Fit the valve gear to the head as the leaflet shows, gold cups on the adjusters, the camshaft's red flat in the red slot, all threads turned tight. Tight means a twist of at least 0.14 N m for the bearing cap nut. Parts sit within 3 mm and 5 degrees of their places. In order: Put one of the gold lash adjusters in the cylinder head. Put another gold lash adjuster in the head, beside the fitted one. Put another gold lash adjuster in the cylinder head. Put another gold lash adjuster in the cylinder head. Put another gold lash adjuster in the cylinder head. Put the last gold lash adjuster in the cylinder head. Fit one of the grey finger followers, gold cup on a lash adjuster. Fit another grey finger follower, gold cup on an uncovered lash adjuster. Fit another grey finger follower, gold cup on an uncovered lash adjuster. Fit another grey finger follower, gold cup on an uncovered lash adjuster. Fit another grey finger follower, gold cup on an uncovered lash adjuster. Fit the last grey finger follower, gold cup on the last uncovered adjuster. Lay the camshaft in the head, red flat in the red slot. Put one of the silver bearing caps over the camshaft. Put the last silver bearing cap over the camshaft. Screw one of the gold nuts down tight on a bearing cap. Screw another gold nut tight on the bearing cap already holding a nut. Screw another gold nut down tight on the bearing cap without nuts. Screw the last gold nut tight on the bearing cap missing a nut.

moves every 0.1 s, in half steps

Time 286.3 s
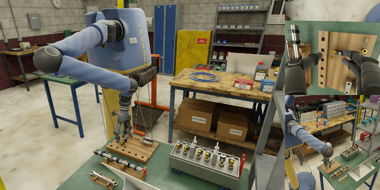C523 R462673487488596477543526586061t500458677i515541678m485541678e395540452

R498504501500502500500
R498510501500504500500
R496514502500504500500
R496516502500504500500
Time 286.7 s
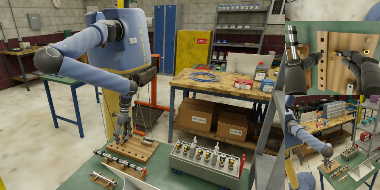C523 R462676486487596477545526585061t500458677i515541678m485541678e395541453

R498514501
R502510504
R504504509500498500500
R504502514500496500500
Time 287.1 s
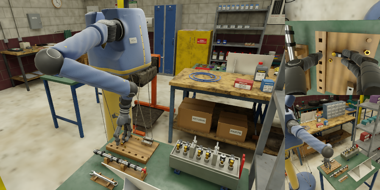C523 R462678487487597478545526586058t500458677i515539677m485538678e396542453

R505502515500496500500m500503500
R505500515498496501500i500503501m500504500
R505490511497496499500i500504501m500505501
R502482510499500494500i500505501m500506501
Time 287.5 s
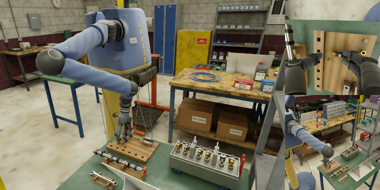C523 R463677489489597477543526587061t500458677i515541678m485541678e397543452

R502484510501504482500m500503500
R501488513502506471500i500501500m500499500
R501492513503508463500i500499500e356460555
R503494512506510460500
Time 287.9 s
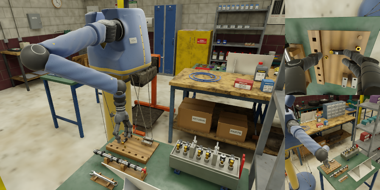C523 R464676491508598479552514584062t500458677i515542678m485541678e378538459

R507492510505508458500
R504492509506508455500
R503494507506508460500
R502498504503504472500
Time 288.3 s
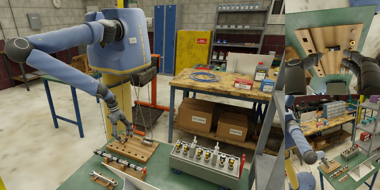C523 R466675493531593482559496581061t500458677i515541678m485541678e354532472

R501500502501502484500
R501500502
hold
hold
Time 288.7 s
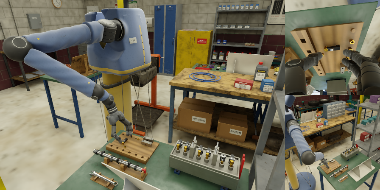C523 R466676493536592482559493580061t500458677i515541678m485541678e351531474

hold
hold
R501510502
R502522499
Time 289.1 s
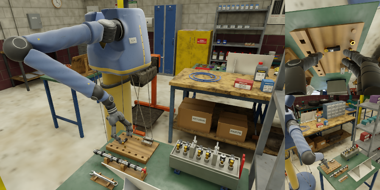C523 R466677493536592482559493581061t500458677i515541678m485541678e351531474

R502528499
R501526502499502498500
R499514503
R497504503
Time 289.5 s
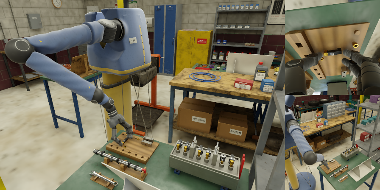C523 R466681492536591482559492580061t500458676i515541678m485541678e354533472

Rt500505500i500495500m500495500
hold
Rm500495500
Rt500505500m500495500
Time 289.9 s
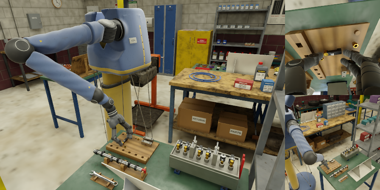C523 R466681492536591482560492580056t500460676i515541678m485536678e354533472

Rt500505500
Ri500499500
Rt500502500i500498500
Rt500505499i500495499m500496499
Rt500508498i500492499m500494498
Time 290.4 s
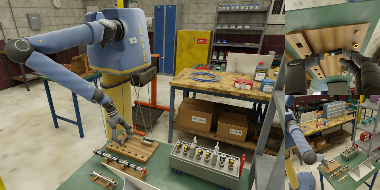C523 R466681492536591482560492580052t500463676i515541678m485533678e353533472

hold
Rt500506499i500492499m500496499
Rm500497500
hold
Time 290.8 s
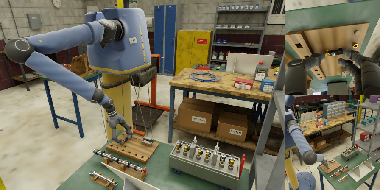C523 R466681492537591482560492580045t500467675i515540677m485527676e353533472

Ri500491499
Rt500505499
R501496502
R501484502
R508464498
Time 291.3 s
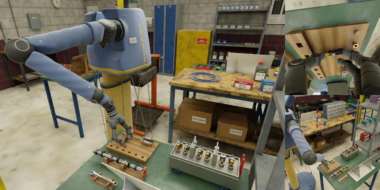C523 R466680492536591482560492580044t500467676i515540678m485526677e353533473

R521444493
R542438481
R566446467
R584454457
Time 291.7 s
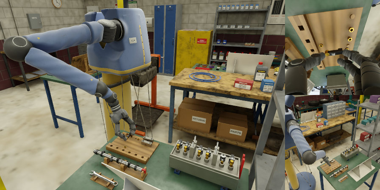C523 R475669488537591482559492580044t500467676i515540678m485526677e354531472

R592458451
R592460451e572504456
R591460454499502503500e577500451
R597454448
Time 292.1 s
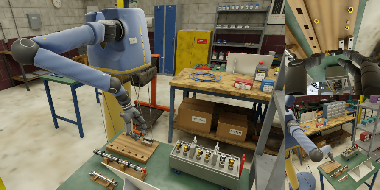C523 R494661477536591482560492580044t500467676i515540678m485526677e369533463

R596456451
R591460454
R591458454
R591458454e576490469
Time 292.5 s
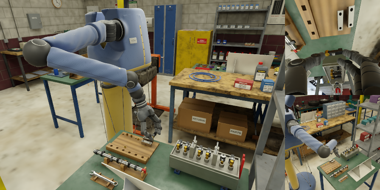C523 R514653466536592482560493580044t500467676i515540678m485526677e386533455

R589458454e573486471
R589456454e575486476
R589458454e576486478
R589460454e575490481
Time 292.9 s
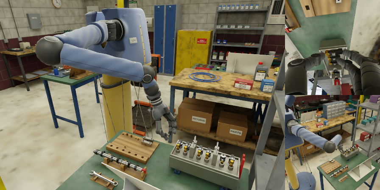C523 R534645456535592482560493580044t500467676i515540678m485526677e404529449

R589458454e571490483
R589460454500502500500e575490485
R590462452e577486486
R592466451e582492491
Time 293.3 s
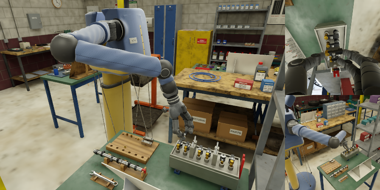C523 R554637445535592482560492579044t500467676i515540678m485526677e421526446

R593474453e583496493
R595484452e586500496
R594490450e588502499
R590496452e589504503
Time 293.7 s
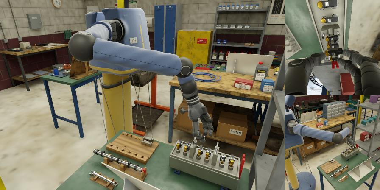C523 R575634434535592482560493579044t500467676i515540678m485526677e440525446

R587500455e586506504
R575514461497502499500e579516508
R556530470e563524508
R537548481
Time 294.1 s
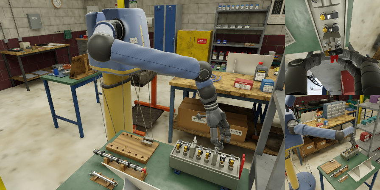C523 R591638425535592482561493579044t500467676i515540678m485526677e457527447

R520562491
R509554496
R503540501
R498524505
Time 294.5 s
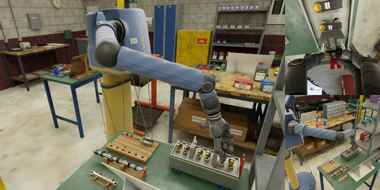C523 R594650423535592481561493579044t500467676i515540678m485526677e462534448

hold
hold
hold
hold
hold
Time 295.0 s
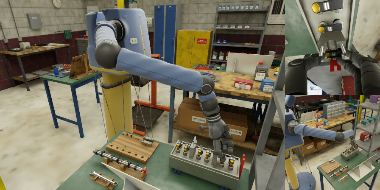C523 R594651423535592481561493579044t500467676i515540678m485526677e462535448

R497504503
R496508506
R496508506
R499506503
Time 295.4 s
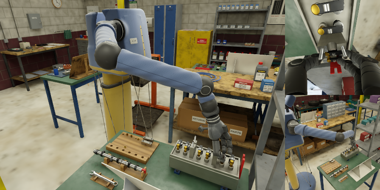C523 R594653424535592481561493579044t500467676i515540678m485526677e462536448

R499504503
hold
hold
Rt500502500i500495500
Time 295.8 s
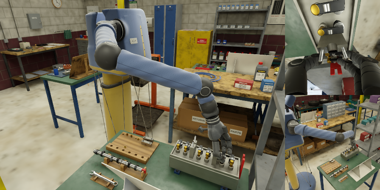C523 R594654423535592481561493579044t500467676i515540678m485526677e462536448

Rt500499500i500499500
Rt500498500i500502500m500502500
Rt500497500i500503500m500503500
Rt500497500i500504500m500505500
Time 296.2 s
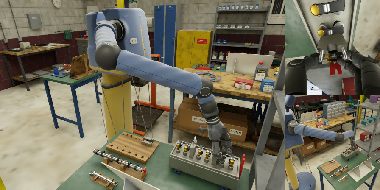C523 R594654423535592481561493579048t500464676i515541678m485527677e462536448

Rt500495500i500505500m500510501
Rt500495500i500502500m500512501
Ri500499500m500513501
Rt500497501i500496500
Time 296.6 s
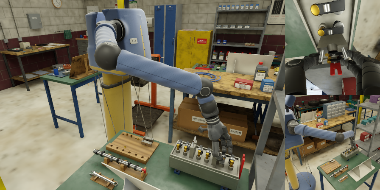C523 R594654423535592481561493579060t500459676i515545678m485538677e462536448

Rm500507501
Rm500501500
Rm500499500
Rm500498500
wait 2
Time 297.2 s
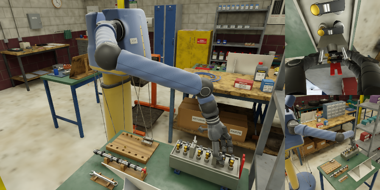C523 R594654423535592481561493579062t500457677i515541678m485542678e462536449

R500482504
R499466503e502484499
R497442503e497470497
R489428505t500504500i500496500m500496500
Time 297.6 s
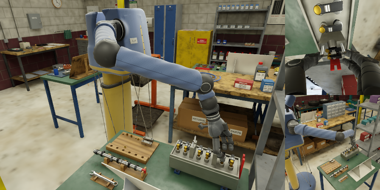C523 R594647424535592481561493579062t500457677i515541678m485541678e460532448

R475428507503500501500t500505500i500495500m500495500
R456442509504500505500t500505500m500495500
R433464513505498506500t500505500i500495500m500495500
R415484515505498506500t500502499i500499500m500499500
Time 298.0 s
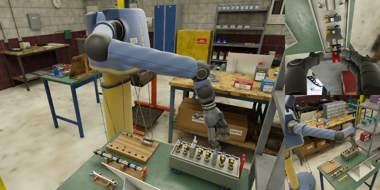C523 R584635425533593483561493579052t500463677i515536678m485537678e451526446

R399494516508498507500t500505499i500496500m500496500e425490495
R394496518509498509500t500502500i500499500m500499500
R392502519509498509500t500504500i500497500m500497500
R390510520509498509500t500499500i500499500m500499500
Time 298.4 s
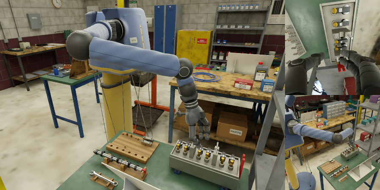C523 R562635428529595488560492580045t500466676i515534678m485534678e433524445

R390514520509498509500t500499500
R390518520508498507500e422500507
R392522519508498507500
R392524519509498509500
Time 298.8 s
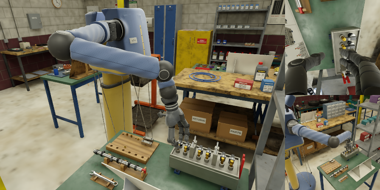C523 R538639432524597493559491580045t500466676i515533678m485533678e414524447

R393528521509498509500
R394528518508498507500
R394526518508498507500e429502517
R395526520509498509500
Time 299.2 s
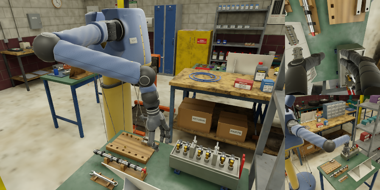C523 R515646435519598499559490580045t500466676i515533678m485533678e398526451

R396524519509498509500
R396524519508498507500
R394526518508498507500e437502525
R394526518508498507500
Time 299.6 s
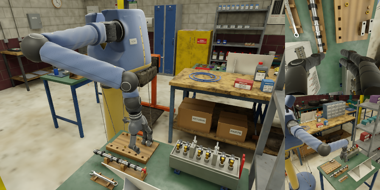C523 R492652439513599505558488580045t500466676i515533678m485533678e382527456

R396526517508498507500
R395528520507498510500
R403522518506498508500
R415522515507500506500
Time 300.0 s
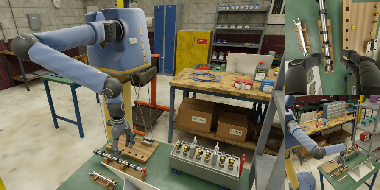C523 R469658442508599510558488581045t500466676i515533678m485533678e369528462

R437530511504500505500
R464538508502500504500
R486536504
R497528503501500502500
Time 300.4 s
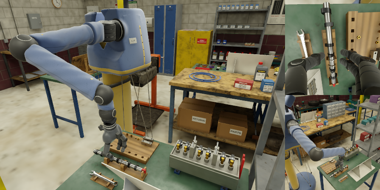C523 R460666443506599512558487580045t500466676i515533678m485533678e365529464

R501514502
hold
hold
hold
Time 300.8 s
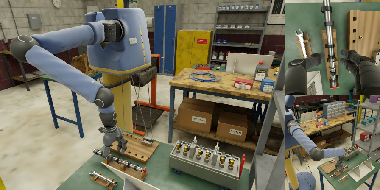C523 R460668443505599512558487580045t500466676i515533678m485533678e366529464

hold
hold
hold
hold
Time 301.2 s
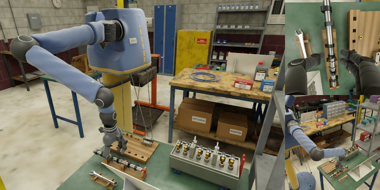C523 R460668443505599512558487580045t500466676i515533678m485533678e366529464

hold
R498506505500498500500
R498516505
R498526505
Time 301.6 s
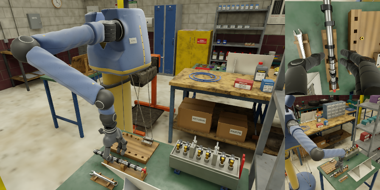C523 R460671443505599513557487581045t500466676i515533678m485533678e367530463

R500532504
R499528503e516502491
R499520503
R501508502
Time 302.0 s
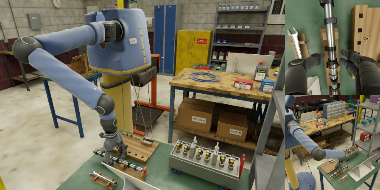C523 R460677444505599513557487581045t500466676i515533678m485533678e370531462

hold
hold
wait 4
R501496502
hold
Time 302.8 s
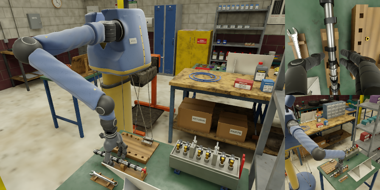C523 R460677443505599513557487581045t500466676i515533678m485533678e370531462

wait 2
Rt500504500i500495500m500495500
hold
Rt500504500m500495500
Rt500504500i500496500m500495500
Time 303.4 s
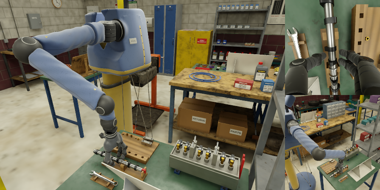C523 R460677443505599513557487581037t500470676i515529678m485528678e370531462

Rt500504500i500496500m500495500
Rt500504500i500496500m500495500
Rt500504500i500496500m500495500
Rt500504500i500496500m500499500
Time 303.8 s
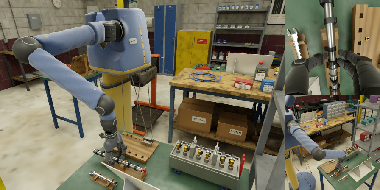C523 R460677443505599513557487581028t500474676i515524678m485524678e370531462

Rt500504500i500496500m500501500
Rt500504500i500496500
Rt500504500i500496500
Rt500499500i500496500
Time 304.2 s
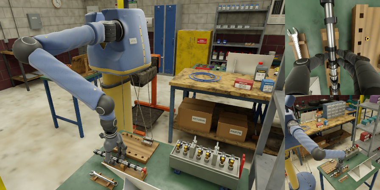C523 R460677443505599513557487581022t500478676i515520678m485526678e370531462

Ri500496500m500499500
Ri500499500
Rt500510497i500494498m500492498
Rt500520493i500488495m500486495
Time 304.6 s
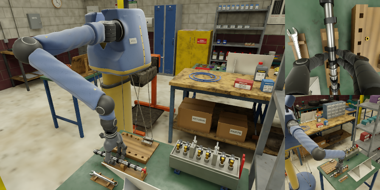C523 R460677443505599513557487581020t500478676i515518678m485524678e370531462

Rt500526489i500482492m500481493
Rm500481493
Ri500482493
Rm500481493
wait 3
R501486502
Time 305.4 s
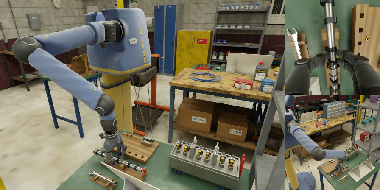C523 R460677443505599513557487581018t500480676i515517677m485523678e370531462

R501476502
R501456502
R502438504
R508424503499500498500
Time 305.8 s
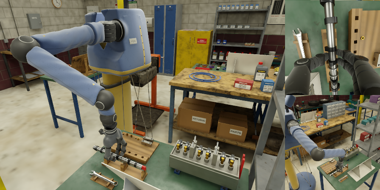C523 R460669443505599513557487581018t500480676i515517677m485523678e367530463

R514424502
R528432498
R543442498
R566450494
